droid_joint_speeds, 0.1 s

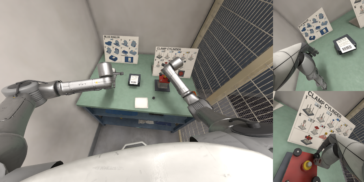R joints 26 29 -15 85 6 -79 53, 707 -415 138, 1 2 -100, 83 -56 0, 9, tips 16 32 134, 17 68 135, 7 47 73, -10 43 65. L joints 59 42 -77 112 29 -79 88, 643 82 208, 0 0 -100, -100 0 0, 104, tips 9 10 133, 25 -112 135, 6 -113 135, -11 -113 131. Torso joints 867. Base. Camera 129 -12 755, 57 -9 -82, -16 -99 0

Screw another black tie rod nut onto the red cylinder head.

[0.30, -0.33, 0.05, -0.52, -0.62, -0.68, 1.22, 1.00, 0.000, -0.031, 0.011, 0.000, 0.035, 0.018, 0.000, 0.000, 0.000, 0.000, 0.000, 0.000, 0.00, 0.00, 0.00, 0.00, 0.00, 0.00, 0.00, 0.00, 0.000, 0.000, 0.000, 0.000, 0.000, 0.000, 0.000, 0.000, 0.000, 0.000, 0.000, 0.000, 0.002, 0.000, 0.000, 0.00]
